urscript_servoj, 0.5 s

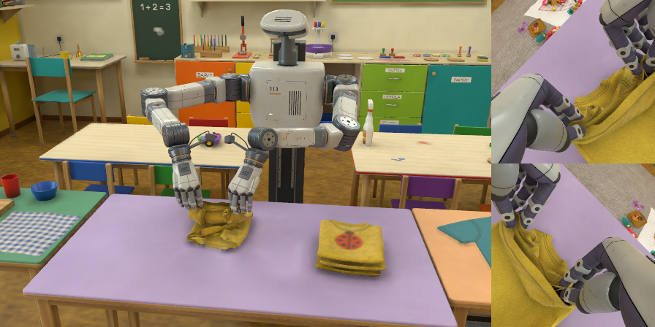R joints 89 48 -94 80 91 -53 15, 657 -238 105, -15 11 -98, 93 34 -10, 0, tips 16 39 125, 24 52 126, 4 54 125, -13 47 122, -28 49 109. L joints 77 0 -72 58 57 -68 39, 667 -113 106, -15 -11 -98, -93 34 10, 0, tips 15 -39 125, 21 -54 127, 4 -54 125, -13 -48 122, -28 -49 109. Torso joints 578. Camera 1933 89 752, -92 -13 -37, -13 99 -1
servoj([1.5515, 0.8349, -1.6429, 1.4008, 1.5873, -0.9192, 0.2692]) # right
rq_move(255) # right
set_thumb([0.016, 0.039, 0.125]) # right
set_index([0.024, 0.052, 0.126]) # right
set_middle([0.004, 0.054, 0.125]) # right
set_ring([-0.013, 0.047, 0.122]) # right
set_little([-0.028, 0.049, 0.109]) # right
servoj([1.3440, -0.0045, -1.2489, 1.0052, 0.9976, -1.1900, 0.6784]) # left
rq_move(255) # left
set_thumb([0.015, -0.039, 0.125]) # left
set_index([0.021, -0.054, 0.127]) # left
set_middle([0.004, -0.054, 0.125]) # left
set_ring([-0.013, -0.048, 0.122]) # left
set_little([-0.028, -0.049, 0.109]) # left
set_torso([0.578])

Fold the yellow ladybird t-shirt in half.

servoj([1.5016, 0.7955, -1.6384, 1.3212, 1.5877, -0.8677, 0.2225]) # right
set_thumb([0.018, 0.073, 0.109]) # right
set_index([0.019, 0.034, 0.118]) # right
set_middle([0.005, 0.045, 0.121]) # right
servoj([1.3446, -0.0363, -1.3094, 0.8926, 1.0365, -1.0872, 0.6340]) # left
set_thumb([0.019, -0.071, 0.109]) # left
set_index([0.020, -0.034, 0.118]) # left
set_middle([0.005, -0.047, 0.121]) # left
